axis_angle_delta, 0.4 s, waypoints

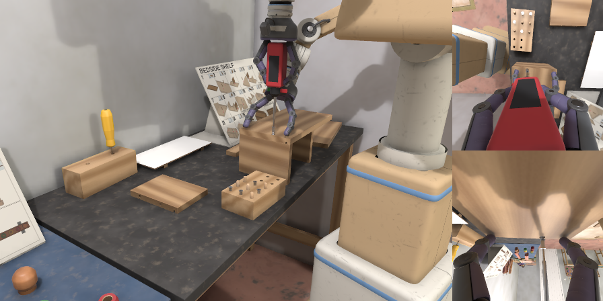R 363 46 148, -15 64 -75, -97 -23 0, 111, tips 0 -64 146, 0 64 146. L 335 49 281, 0 1 -100, 95 33 0, 34, tips 0 25 144, 0 -25 145. Base. Camera -267 733 430, 71 -61 -36, -65 -76 0

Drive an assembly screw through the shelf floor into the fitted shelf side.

right position: -0.1 -0.3 -1.3; rotation: -0.97 -0.25 0.06 1.2; gripper: 9.6; thumb: 0.0 0.1 0.0; index: 0.0 -0.8 0.2
left position: -0.1 0.1 -1.3; rotation: -0.16 0.22 -0.96 1.1; gripper: 1.9; thumb: 0.0 -4.3 -2.6; index: 0.0 5.9 -4.6
base: 0.0 0.0 0.0
